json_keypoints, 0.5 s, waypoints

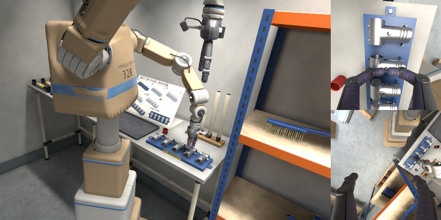R 364 -189 541, 0 0 -100, 0 100 0, 126, tips 0 -74 146, 0 74 147. L 411 136 48, 0 1 -100, -43 -90 0, 5, tips 0 11 129, 0 -10 130. Base. Camera 288 -831 670, -4 92 -39, 99 8 10
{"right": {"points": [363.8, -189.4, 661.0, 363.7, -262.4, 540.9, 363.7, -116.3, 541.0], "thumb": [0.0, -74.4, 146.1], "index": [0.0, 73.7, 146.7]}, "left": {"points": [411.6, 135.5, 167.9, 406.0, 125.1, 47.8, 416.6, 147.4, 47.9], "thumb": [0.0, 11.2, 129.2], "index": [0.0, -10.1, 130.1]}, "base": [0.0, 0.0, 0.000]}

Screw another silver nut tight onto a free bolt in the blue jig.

{"right": {"points": [364.1, -189.1, 661.0, 363.8, -262.1, 541.0, 363.8, -116.0, 541.0]}, "left": {"points": [411.8, 135.8, 167.4, 405.5, 128.1, 47.4, 417.4, 144.1, 47.5], "thumb": [0.0, 7.2, 127.5], "index": [0.0, -3.7, 126.8]}, "base": [0.2, -0.1, 0.000]}
